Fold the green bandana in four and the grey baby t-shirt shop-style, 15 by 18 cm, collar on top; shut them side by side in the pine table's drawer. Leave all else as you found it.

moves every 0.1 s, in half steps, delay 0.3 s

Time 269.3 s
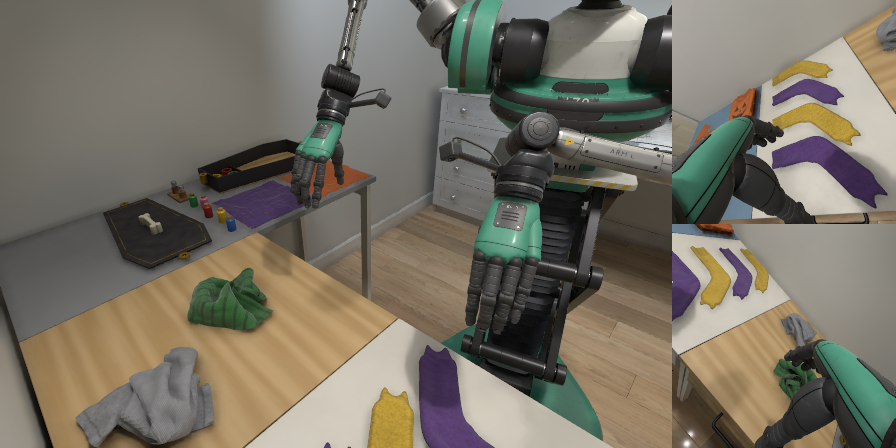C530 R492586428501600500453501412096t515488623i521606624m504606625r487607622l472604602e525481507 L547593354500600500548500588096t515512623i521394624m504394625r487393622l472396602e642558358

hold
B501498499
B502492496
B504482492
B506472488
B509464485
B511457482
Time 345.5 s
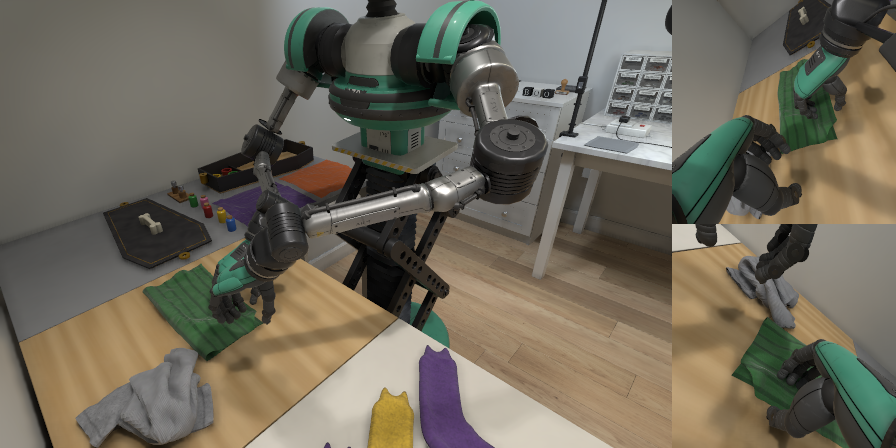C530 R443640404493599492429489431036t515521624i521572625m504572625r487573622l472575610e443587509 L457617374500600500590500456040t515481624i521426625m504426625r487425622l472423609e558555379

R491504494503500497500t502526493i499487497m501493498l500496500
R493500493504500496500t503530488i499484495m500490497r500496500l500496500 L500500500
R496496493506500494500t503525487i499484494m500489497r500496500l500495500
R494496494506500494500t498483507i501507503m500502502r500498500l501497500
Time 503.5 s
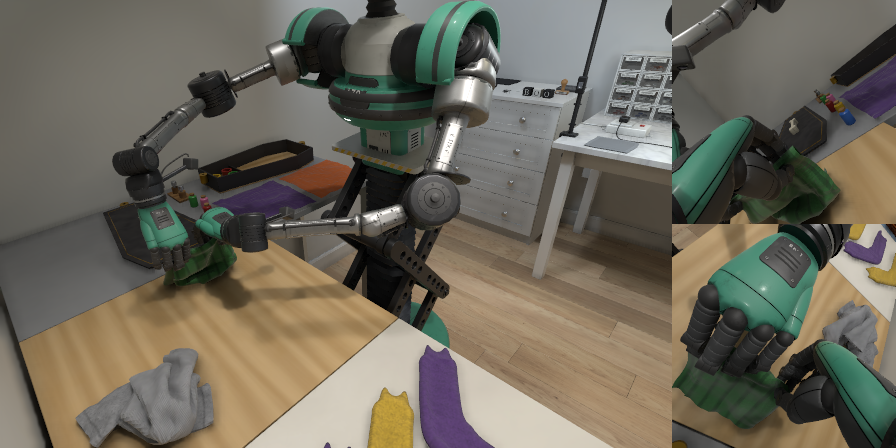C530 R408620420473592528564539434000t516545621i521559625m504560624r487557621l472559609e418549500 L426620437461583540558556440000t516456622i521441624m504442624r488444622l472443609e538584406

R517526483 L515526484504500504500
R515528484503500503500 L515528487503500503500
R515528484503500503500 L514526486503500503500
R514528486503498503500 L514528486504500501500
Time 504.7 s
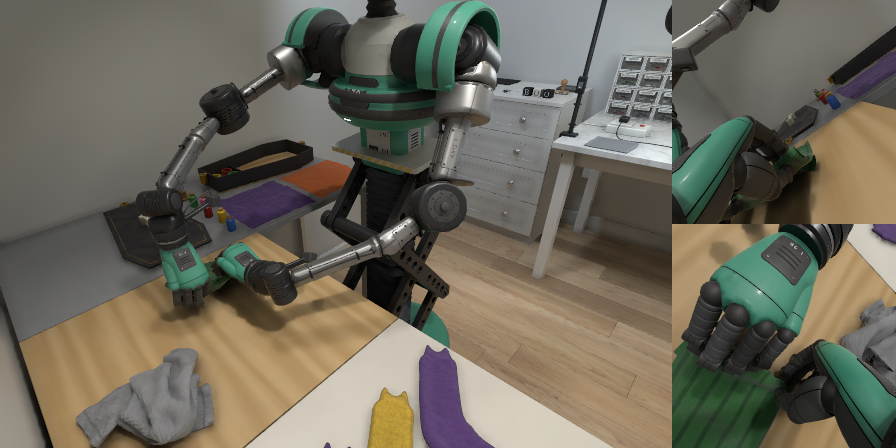C530 R416636411467588534561548437000t516545621i521559625m504560624r487557621l472559609e429556485 L434636428455576547553565445000t516456622i521441624m504442624r488444622l472443609e542590411

hold
hold
R499494501499500499500 L499494501499500499500
R496486504497500497500 L496486504496500496500e507494484
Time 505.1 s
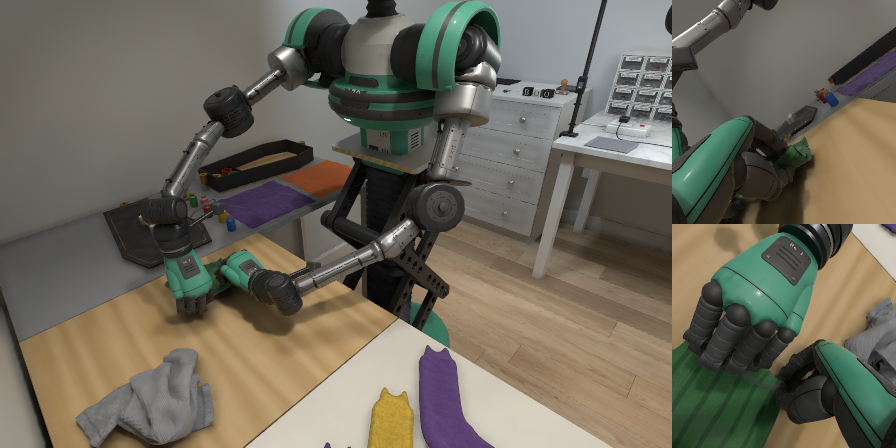C530 R418638410466587536560550438000t516545621i521559625m504560624r487557621l472559609e432557482 L436639427454575548552567447000t516456622i521441624m504442624r488444622l472443609e542590412

R493478507494500494500 L493476507491500492500
R490472510491500492500 L490470510489500489500
R487464513489500489500e468486538 L489466514487500487500
R485460516487500487500e466484543 L486462514484500487500
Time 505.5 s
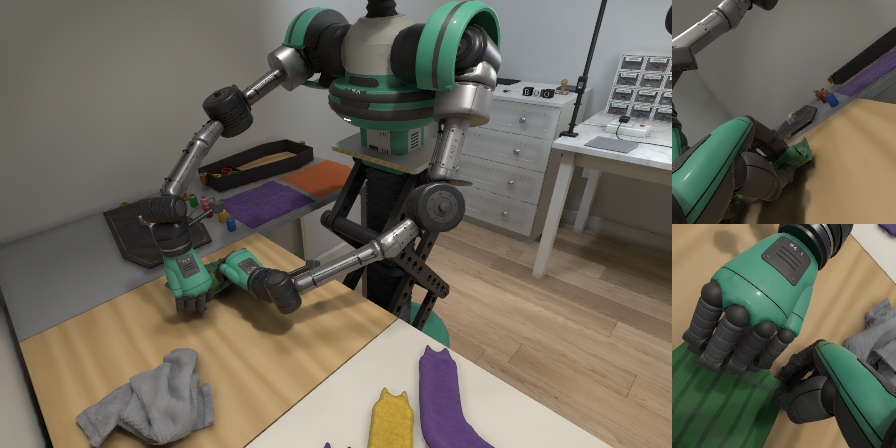C530 R417637410466587535561549437000t516545621i521559625m504560624r487557621l472559609e431557484 L435637427455576547553565446000t516456622i521441624m504442624r488444622l472443609e542590411

R483460517487500487500 L483458517483500486500
R483462520487500487500 L483458517483500483500
R483462520487500487500 L482460518483500483500
R480462520487500487500 L482460518484500485500
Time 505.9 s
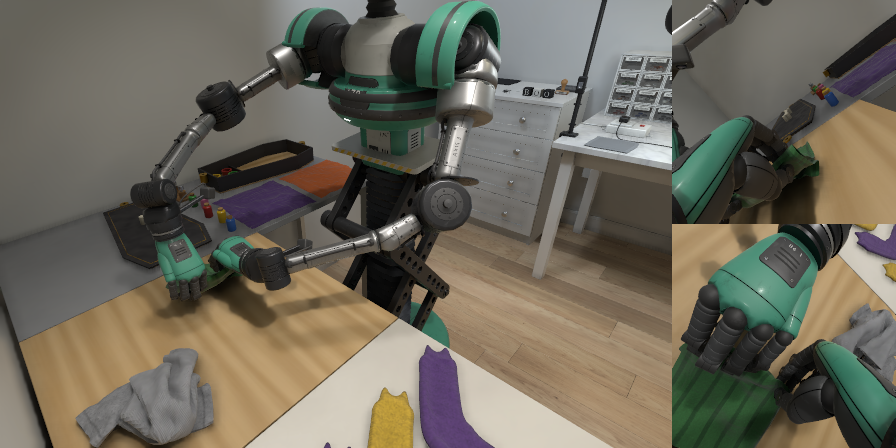C530 R415631412472592528564540434000t516545621i521559625m504560624r487557621l472559609e424554491 L433631429461583540558556440000t516456622i521441624m504442624r488444622l472443609e543587406

R480464520487500487500 L480460520484500485500
R482464521489500489500 L480462520486500486500
R482464521490500490500 L479462521486500486500
R479464521491500489500m500498499 L479464524487500487500
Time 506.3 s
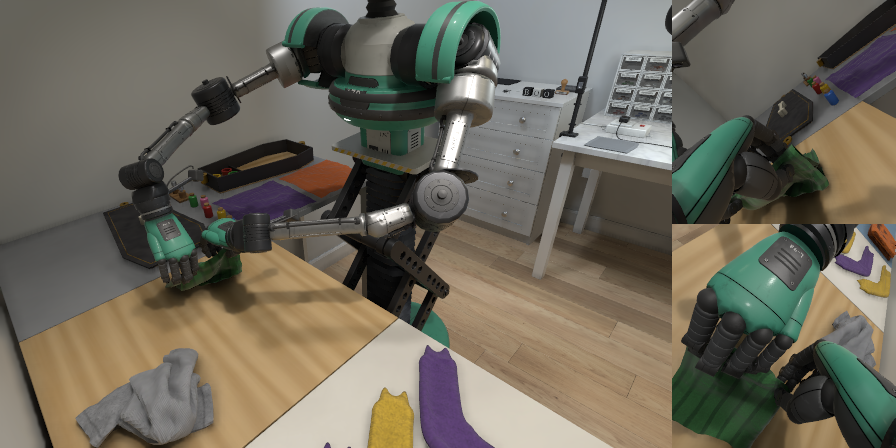C530 R412623415480596520567528431000t516545621i521559625m504560624r487557621l472559609e419553500 L430624433471591530563541434000t516456622i521441624m504442624r488444622l472443609e540581401

R477466523491500489500 L476464524487500487500
R476468524490500490500 L477466523487500487500
R478470526491500492500 L476468524487500487500
R478472526491500492500 L476470527487500487500
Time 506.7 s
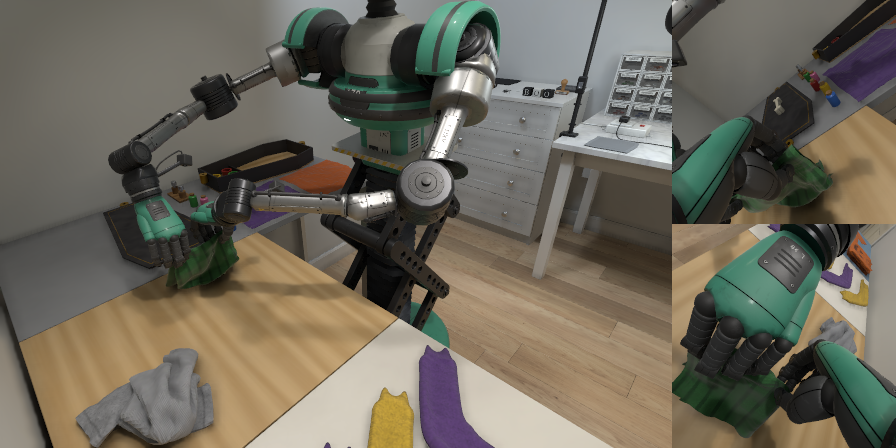C530 R408616419488598512569517429000t516545621i521559625m504560624r487557621l472559609e417552508 L426616437481596520567528431000t516456622i521441624m504442624r488444622l472443609e532575398

R476476527491500492500 L475474528487500490500
R475478528493500493500 L473476527489500492500
R472480528493502493500 L472480528490500490500e453466519
R472480528493500493500 L472480528490500490500
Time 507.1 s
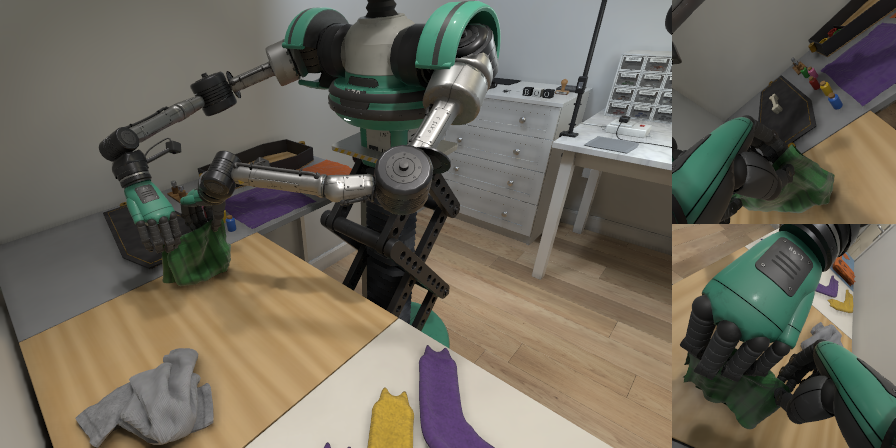C530 R404610424494600506570508429000t516545621i521559625m504560624r487557621l472559609e415551514 L422611441489599512569516429000t516456622i521441624m504442624r488444622l472443609e523569399

R473484527496500493500 L475482528491500492500
R478488526497500494500e496490516 L478486526493500493500
R483492520496500496500 L480490520
R486494514 L486494514496500499500e480480511
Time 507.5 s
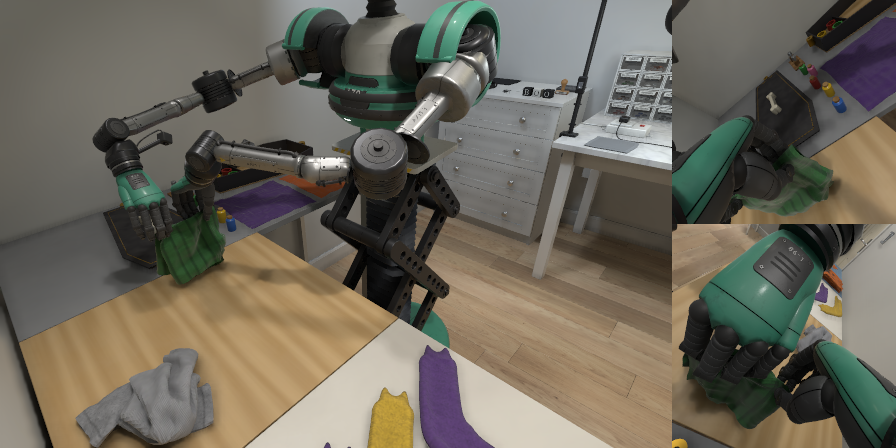C530 R398606429499600500570501428000t516545621i521559625m504560624r487557621l472559609e414551519 L416606447496600504569506428000t516456622i521441624m504442624r488444622l472443609e513562403

hold
hold
hold
L500498500
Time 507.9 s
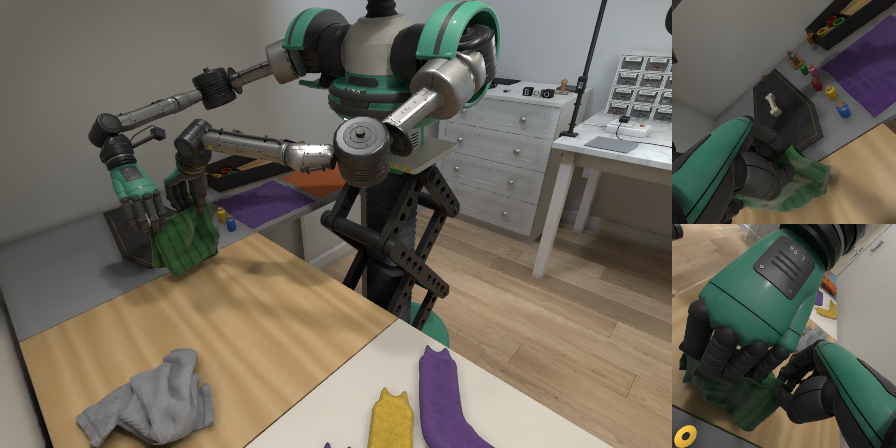C530 R394604433502600498570497428000t516545621i521559625m504560624r487557621l472559609e413550522 L413604451500600500569500428000t516456622i521441624m504442624r488444622l472443609e508559407

hold
hold
hold
hold
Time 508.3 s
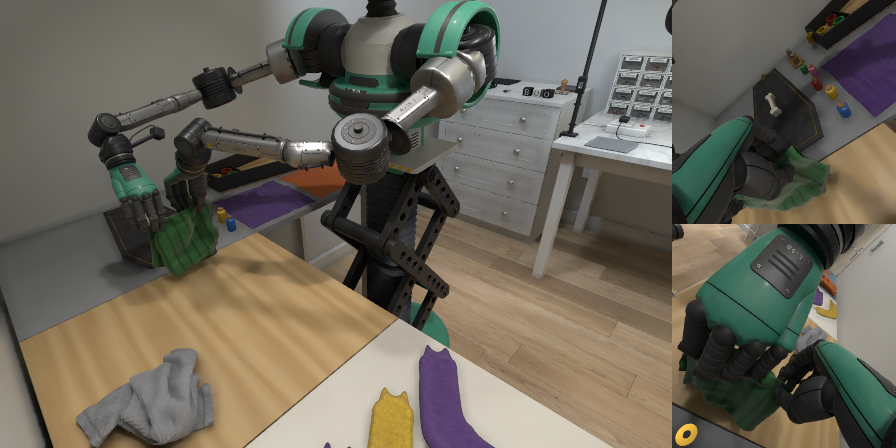C530 R394604433502600498570497428000t516545621i521559625m504560624r487557621l472559609e413549522 L412604451500600500569500428000t516456622i521441624m504442624r488444622l472443609e507558407

hold
hold
hold
hold
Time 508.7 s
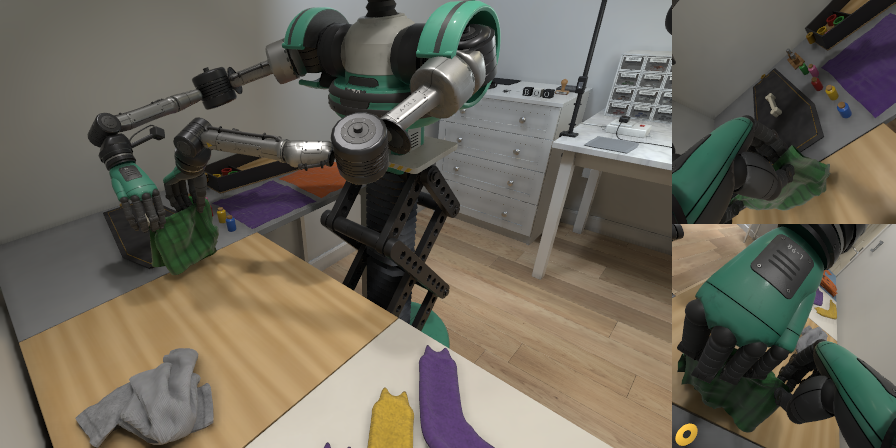C530 R394604433502600498570497428000t516545621i521559625m504560624r487557621l472559609e413549522 L412604451500600500569500428000t516456622i521441624m504442624r488444622l472443609e507558407

R506498494 L506498494
R513496487 L514496486
R523494477 L523496477
R530494470 L530494470
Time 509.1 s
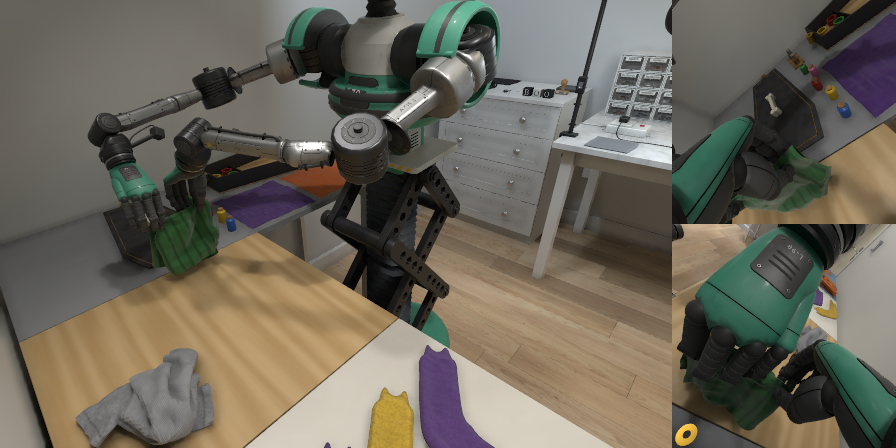C530 R394604433502600498570497428000t516545621i521559625m504560624r487557621l472559609e413549522 L412604451500600500569500428000t516456622i521441624m504442624r488444622l472443609e507558407

R537494463 L537494463
R542494457 L542494457
R544496456 L544496456
R542498455 L544496456
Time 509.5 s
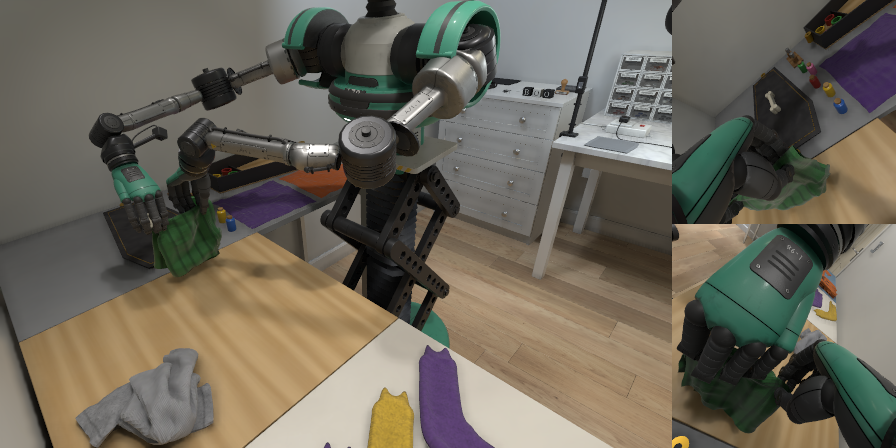C530 R398603430502600498570497428000t516545621i521559625m504560624r487557621l472559609e414550520 L416604447499600500569500428000t516456622i521441624m504442624r488444622l472443609e511558403

R544498453499500499500 L545498455500500497500
R546498453 L545500455
R545500455e505498469 L544500453e547496467
R545500455 L544500453
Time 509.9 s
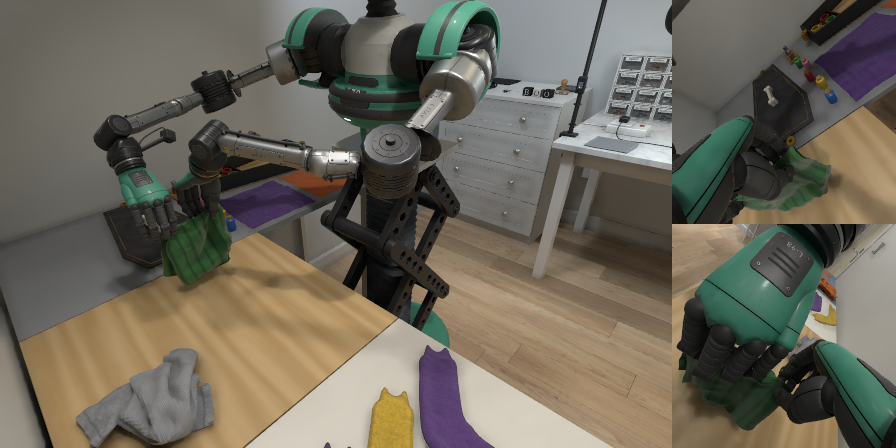C530 R406603421502600498570497428000t516545621i521559625m504560624r487557621l472559609e415551515 L425603438499600500569500428000t516456622i521441624m504442624r488444622l472443609e520560396

R544498456 L544498453
R544498456 L544498456
R541498459 L542500457500500500500
R539500457 L542500460
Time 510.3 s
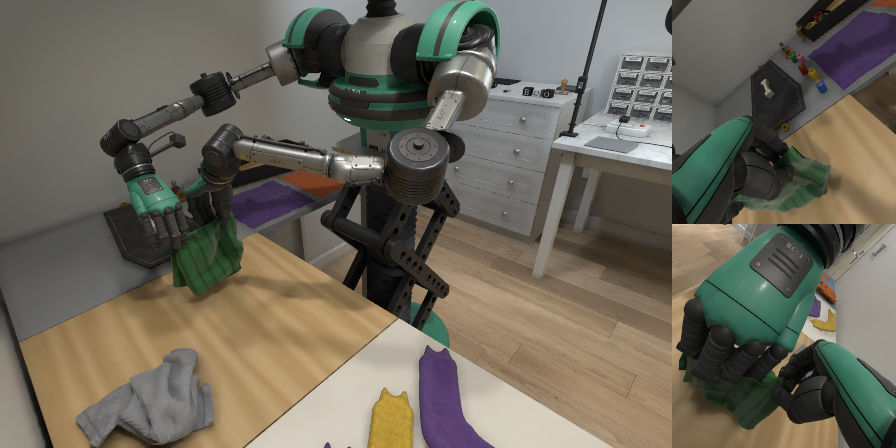C530 R415603412503600498570496428000t516545621i521559625m504560624r487557621l472559609e416551508 L433603429500600500569500428000t516456622i521441624m504442624r488444622l472443609e529560389

R541500456500500503500 L541500459
R544502456 L542502457
R542504457501500501500 L542506457
R541506459501500501500e518494459 L541506459
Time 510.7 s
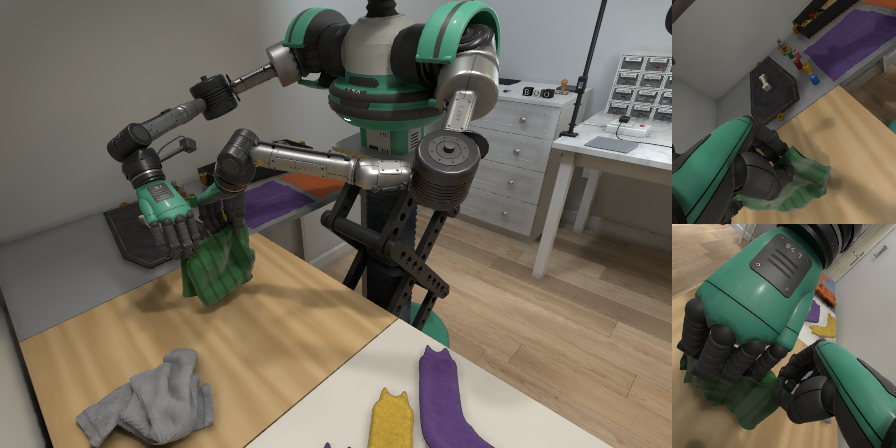C530 R424603403503600498570496428000t516545621i521559625m504560624r487557621l472559609e419552501 L442603420500600500569500428000t516456622i521441624m504442624r488444622l472443609e539560385

R535508464501500501500 L534506466
R528508472501500501500 L528510472
R517514483503502503500 L517514483
R508516491501500504500 L508516491501500501500
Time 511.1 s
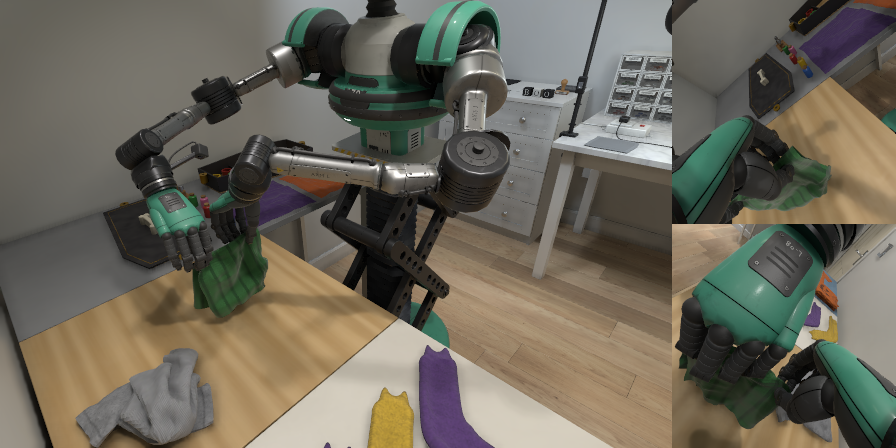C530 R432604394501600499570498428000t516545621i521559625m504560624r487557621l472559609e422551493 L450603412500600500569500428000t516456622i521441624m504442624r488444622l472443609e548560382

R500522500503500506500 L499520501503500503500
R494524506504500504500 L494524506504500504500
R490520513 L489520511
R485514518 L486514517e486502503
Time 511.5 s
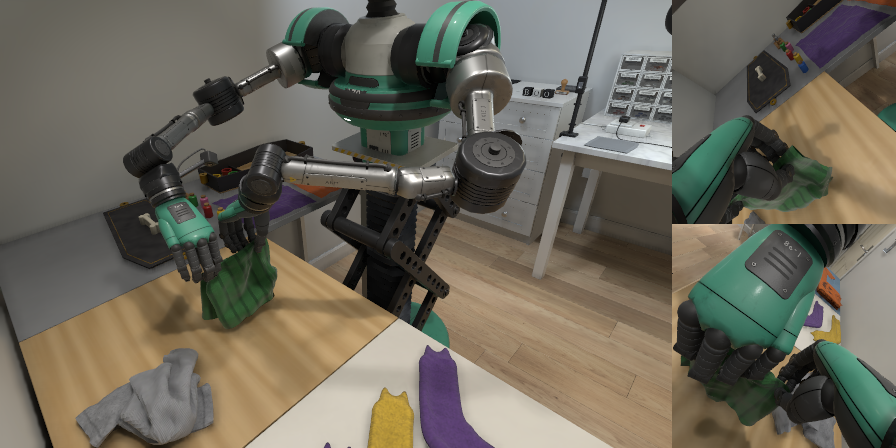C530 R436606390500600500570501428000t516545621i521559625m504560624r487557621l472559609e425551488 L454606408500600500569500428000t516456622i521441624m504442624r488444622l472443609e552560382

R477508523 L479510524
R475506526 L475508526
R475506526 L473506527
R478508526 L477506523
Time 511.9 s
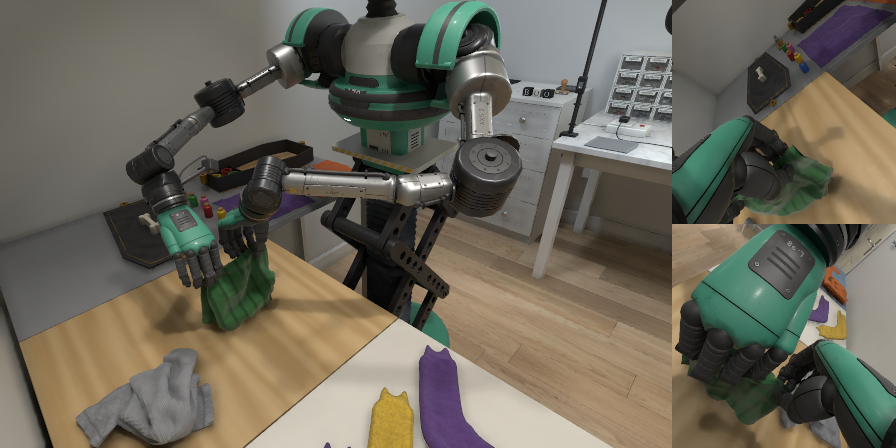C530 R434610392498600502569503428000t516545621i521559625m504560624r487557621l472559609e425553489 L452610410498600502569503428000t516456622i521441624m504442624r488444622l472443609e551562383

R487504516 L487504516
hold
R500498500
hold
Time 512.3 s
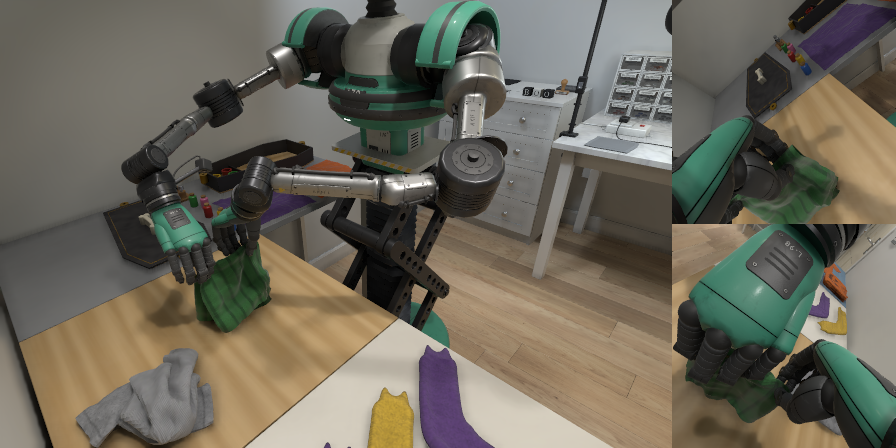C530 R429612397498600502569503428000t516545621i521559625m504560624r487557621l472559609e423554493 L447612415498600502569503428000t516456622i521441624m504442624r488444622l472443609e546563385

hold
hold
R492502509499500499500 L490502510499500499500
R483506520 L482506518497500497500
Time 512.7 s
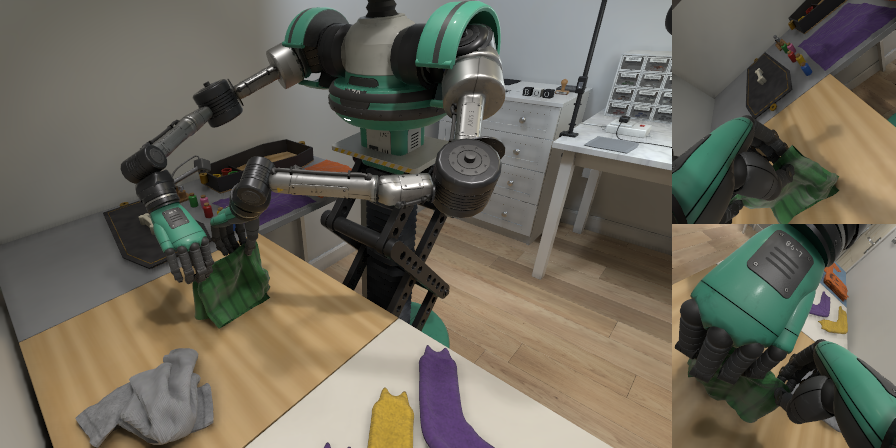C530 R429612398498600502569503428000t516545621i521559625m504560624r487557621l472559609e422554494 L447612415498600502569503428000t516456622i521441624m504442624r488444622l472443609e545564385

R476508527497500497500 L475506526
R475508526497500497500 L476506527497500497500
R476508524497500497500 L478508526
R479508524e492500520 L479510524
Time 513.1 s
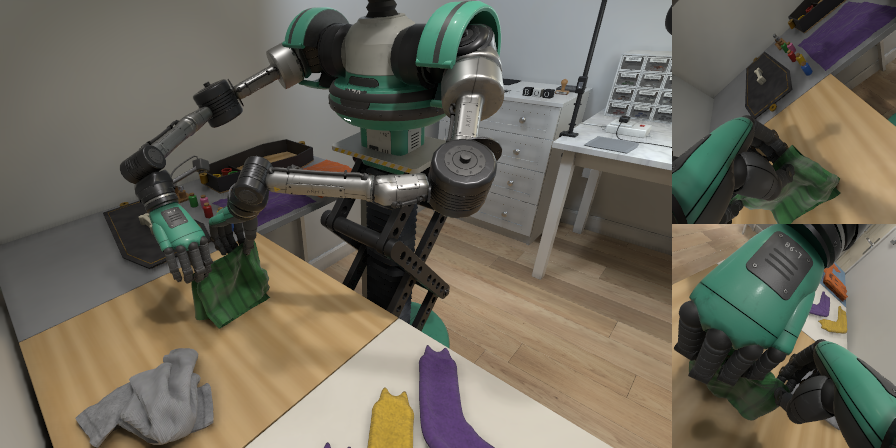C530 R427613399498600502569502428000t516545621i521559625m504560624r487557621l472559609e422554496 L445613417499600501569502428000t516456622i521441624m504442624r488444622l472443609e543564386

R479510524497500497500e490498521 L479510521
R477510523e493502518 L479510521
R477512523497500497500e496508518 L477512523
R479512521497500497500 L477512523
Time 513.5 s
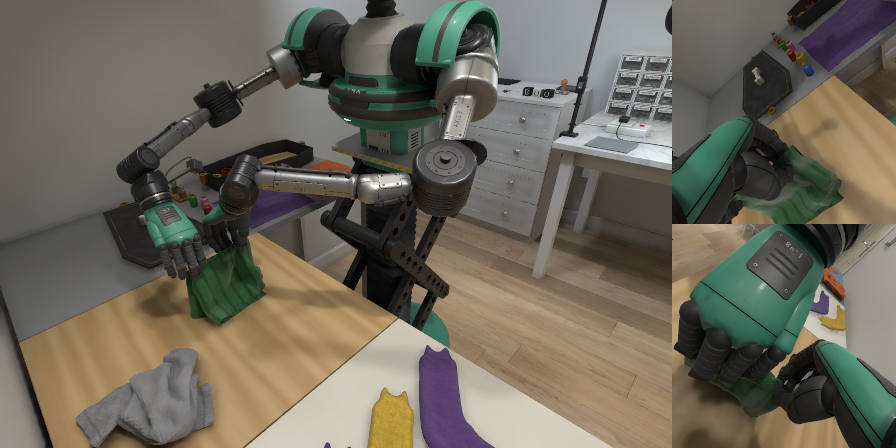C530 R422614404500600500570500428000t516545621i521559625m504560624r487557621l472559609e420555500 L441614422500600500569500428000t516456622i521441624m504442624r488444622l472443609e537565388

R480516523497500497500 L480512523499500499500
R480514523496500496500 L482514521497500497500
R480516523494500494500 L482516521494500497500
R480518523493500493500 L480518520494500497500
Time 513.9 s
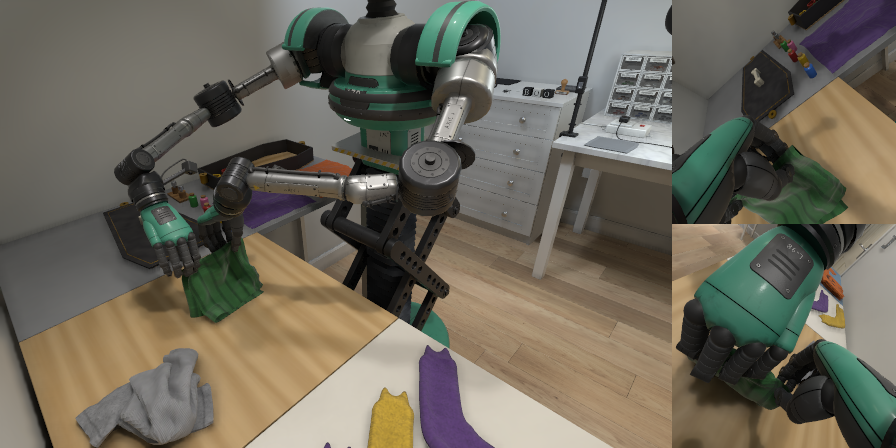C530 R418617409502600498570497428000t516545621i521559625m504560624r487557621l472559609e419556504 L436617426500600500569500428000t516456622i521441624m504442624r488444622l472443609e533566391

R479520521493500493500 L479518521496500496500
R479520521494500494500 L480518520496500496500
R480520520494500494500 L480518520496500496500
R482520521493500493500 L483520520494500497500
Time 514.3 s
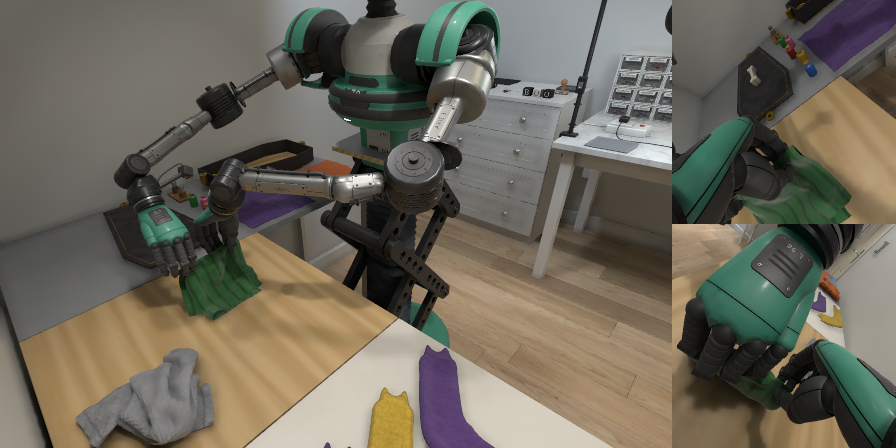C530 R414620413506600494569492428000t516545621i521559625m504560624r487557621l472559609e419559508 L432620430502600497569496428000t516456622i521441624m504442624r488444622l472443609e527566394

R482522521493500493500 L483522520494500494500
R482522521493500493500 L483522520494500494500
R482524518493500493500 L482522518494500494500
R485524518493500493500 L482524518493500496500
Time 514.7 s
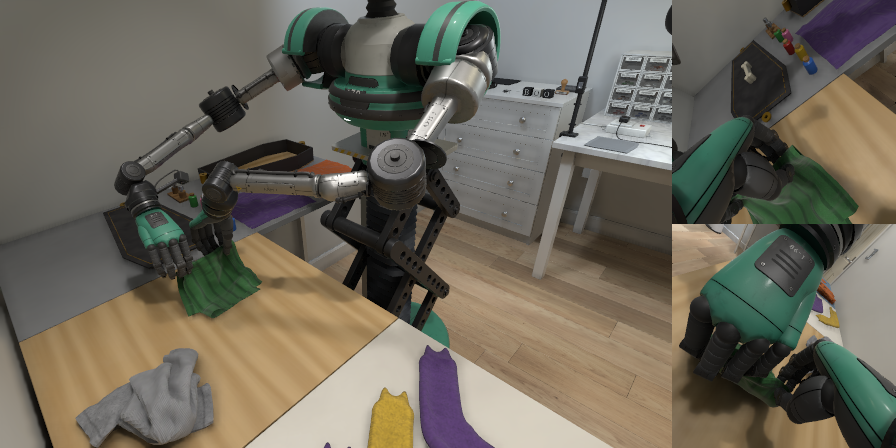C530 R410624417510599489569485429000t516545621i521559625m504560624r487557621l472559609e420561510 L428624434506600494569492428000t516456622i521441624m504442624r488444622l472443609e521566399

R485524518493500493500 L483524517491500494500
R485522518493500493500 L483522517493500496500
R486524517494500494500 L486522517494500494500e470488527
R485522516496500496500 L486522517494500494500e469484526
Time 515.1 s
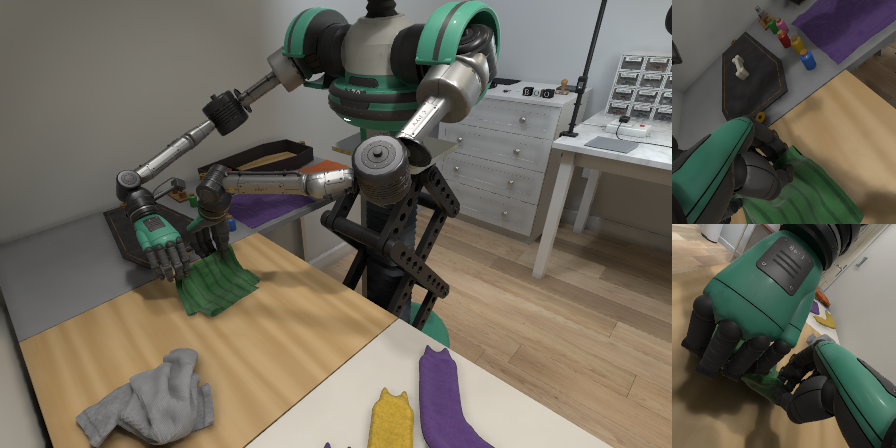C530 R407629421515598484568478430000t516545621i521559625m504560624r487557621l472559609e421564511 L425629438510599490569486429000t516456622i521441624m504442624r488444622l472443609e515566404

R486522514496500496500 L486520514494500494500e470484527
R487522513494500494500 L486520514496500496500e473490530
R487520513494500494500 L487516513494500497500
R492516511496500496500 L490514510494500497500
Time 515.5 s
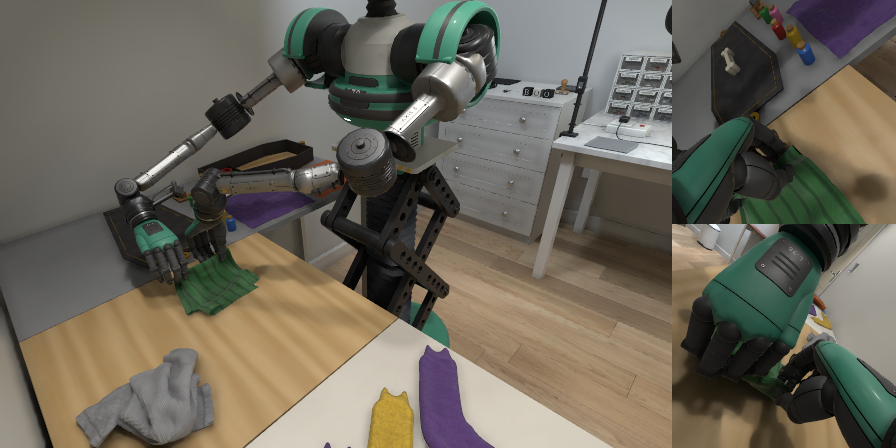C530 R404633424519596480567472431000t516545621i521559625m504560624r487557621l472559609e423566510 L422634441514598486568480429000t516456622i521441624m504442624r488444622l472443609e509564410

R494512509497500497500 L493512507
R497508506 L496510504497500497500
L499504504
R499500501
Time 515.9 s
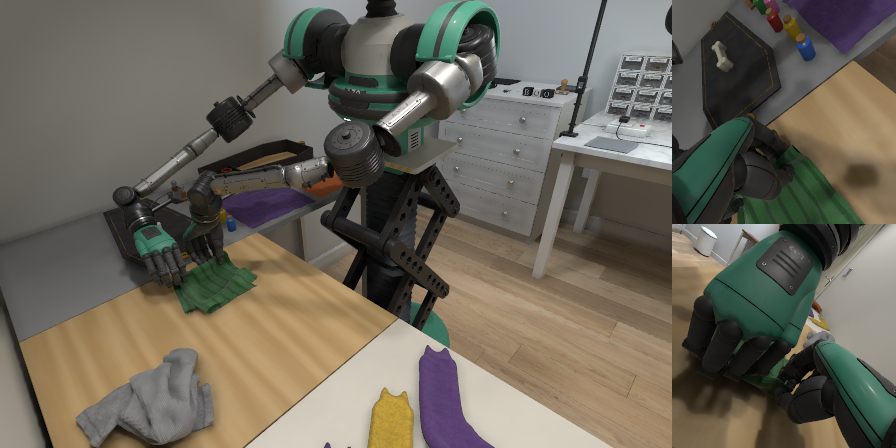C530 R401638426523594476565467432000t516545621i521559625m504560624r487557621l472559609e425567505 L419637444517597482567475430000t516456622i521441624m504442624r488444622l472443609e504563416

hold
hold
hold
Rt500506498m500499500 Lt500493497i500506498l500499500
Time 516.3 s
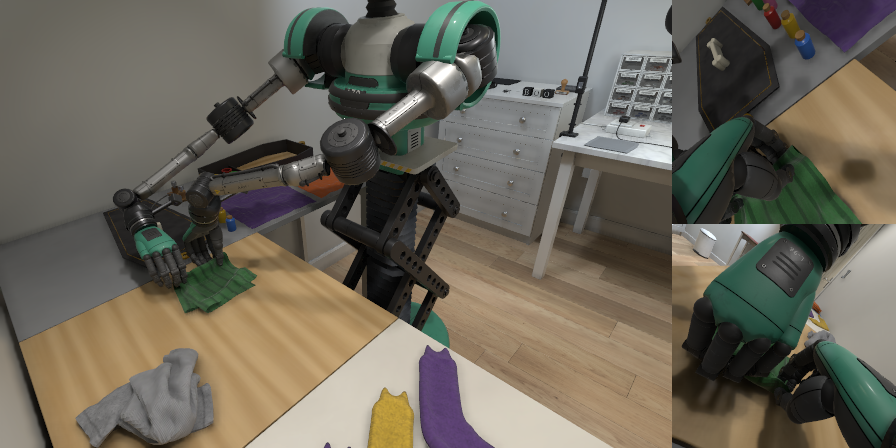C530 R401639427523594476565466432000t516545621i521559625m504560624r487557621l472559609e425567504 L419639444518596481567474430000t516456622i521441624m504442624r488444622l472443609e503563419

Rt500498500i500497499m500500501r500503500l500503500 Lt500501500i500502499m500499500r500497500l500497500
Rt499490502i500501500m500502501r500505500l500505500 L500500500t499509503i500498501m500497501r500494500l500494500
Rt499487503i500503501r500506500l500506500 Lt499512503i500497501m500496501r500494500l500494500
Rt499489503i500504501 Lt499511502i500496501r500496500
Lt500505500i500498500l500498500
Rt500498500
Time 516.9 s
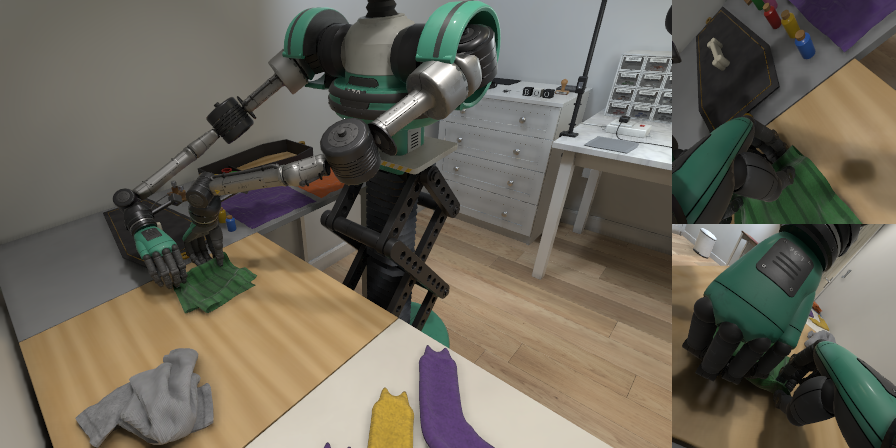C530 R401639427523594476565466432006t515539622i521559625m504561625r487560621l472562609e425567504 L419639444518596481567474430006t516461623i521440625m504440625r488440622l472438609e503563419

hold
Rt500496500i500504500m500504500r500504500l500504500 Lt500504500i500496500m500496500r500496500l500496500
hold
hold
hold
